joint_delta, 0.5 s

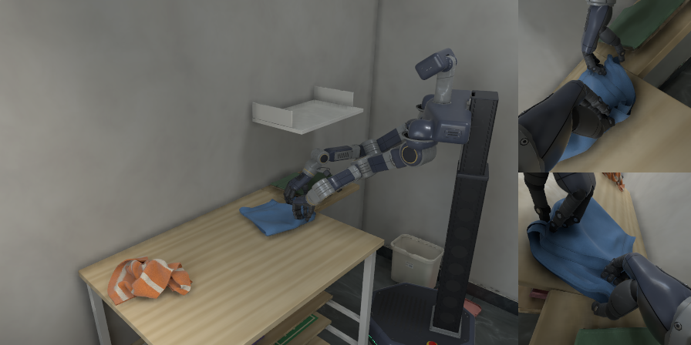R joints -6 57 -58 55 46 -52 -4, 581 140 817, 7 3 -100, 59 80 6, 48, tips 15 14 124, 21 77 125, 4 77 125, -12 77 122, -28 78 109. L joints -27 60 94 95 -16 -100 -101, 498 267 824, 10 -7 -99, -81 57 -13, 0, tips 18 -34 124, 22 -51 126, 2 -48 126, -13 -47 122, -27 -49 110. Torso joints 538. Base. Camera -41 1814 1735, 40 -83 -39, -90 -42 -3

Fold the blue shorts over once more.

R487502505476504522491476t501506500i500492500m500491500r500490500l500490500 L502498501496499503499500t503458478i496526487m503512493r500500500l499500500 B500500500
